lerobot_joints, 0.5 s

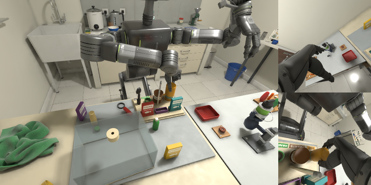R joints 113 24 -103 98 -40 63 88, 391 25 121, 12 20 -97, -84 55 1, 46, tips 16 16 124, 24 77 125, 5 76 125, -10 43 56, -22 42 51. L joints 104 54 -47 109 77 -111 46, 465 275 326, 0 0 -100, -100 0 0, 96, tips 15 12 123, 21 -106 124, 4 -106 125, -13 -107 122, -28 -104 102. Torso joints 203. Base. Camera 886 -328 550, -73 25 -64, 31 95 2
{"right_j1.pos": 113.2, "right_j2.pos": 24.1, "right_j3.pos": -103.1, "right_j4.pos": 98.0, "right_j5.pos": -39.6, "right_j6.pos": 63.4, "right_j7.pos": 88.3, "right_grip.pos": 48, "right_thumb_x.pos": 16.2, "right_thumb_y.pos": 15.9, "right_thumb_z.pos": 124.5, "right_index_x.pos": 24.1, "right_index_y.pos": 77.1, "right_index_z.pos": 125.5, "right_middle_x.pos": 5.4, "right_middle_y.pos": 76.4, "right_middle_z.pos": 125.3, "right_ring_x.pos": -10.2, "right_ring_y.pos": 43.1, "right_ring_z.pos": 55.9, "right_little_x.pos": -21.8, "right_little_y.pos": 41.7, "right_little_z.pos": 50.8, "left_j1.pos": 103.7, "left_j2.pos": 53.7, "left_j3.pos": -47.3, "left_j4.pos": 108.5, "left_j5.pos": 77.5, "left_j6.pos": -110.9, "left_j7.pos": 45.8, "left_grip.pos": 100, "left_thumb_x.pos": 15.1, "left_thumb_y.pos": 12.0, "left_thumb_z.pos": 123.1, "left_index_x.pos": 21.1, "left_index_y.pos": -105.7, "left_index_z.pos": 124.2, "left_middle_x.pos": 4.0, "left_middle_y.pos": -106.2, "left_middle_z.pos": 125.3, "left_ring_x.pos": -12.5, "left_ring_y.pos": -106.9, "left_ring_z.pos": 121.5, "left_little_x.pos": -28.1, "left_little_y.pos": -104.4, "left_little_z.pos": 102.2, "t1.pos": 202.8, "forward.pos": 0.0, "left.pos": 0.0, "turn_left.pos": 0.0}

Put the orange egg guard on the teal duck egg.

{"right_j1.pos": 111.9, "right_j2.pos": 24.0, "right_j3.pos": -103.9, "right_j4.pos": 98.2, "right_j5.pos": -40.5, "right_j6.pos": 62.3, "right_j7.pos": 87.7, "right_grip.pos": 32, "right_thumb_x.pos": 19.2, "right_thumb_y.pos": 52.2, "right_thumb_z.pos": 113.9, "right_index_x.pos": 22.0, "right_index_y.pos": 57.9, "right_index_z.pos": 121.5, "right_middle_x.pos": 5.3, "right_middle_y.pos": 58.0, "right_middle_z.pos": 119.5, "right_ring_x.pos": -10.3, "right_ring_y.pos": 43.2, "right_ring_z.pos": 55.8, "right_little_x.pos": -20.9, "right_little_y.pos": 40.9, "right_little_z.pos": 51.3, "left_j1.pos": 103.7, "left_j2.pos": 53.7, "left_j3.pos": -47.3, "left_j4.pos": 108.5, "left_j5.pos": 77.5, "left_j6.pos": -110.9, "left_j7.pos": 45.8, "left_grip.pos": 100, "left_thumb_x.pos": 15.1, "left_thumb_y.pos": 12.0, "left_thumb_z.pos": 123.1, "left_index_x.pos": 21.1, "left_index_y.pos": -105.7, "left_index_z.pos": 124.2, "left_middle_x.pos": 4.0, "left_middle_y.pos": -106.2, "left_middle_z.pos": 125.3, "left_ring_x.pos": -12.5, "left_ring_y.pos": -106.9, "left_ring_z.pos": 121.5, "left_little_x.pos": -28.1, "left_little_y.pos": -104.4, "left_little_z.pos": 102.2, "t1.pos": 202.8, "forward.pos": 0.0, "left.pos": 0.0, "turn_left.pos": 0.0}
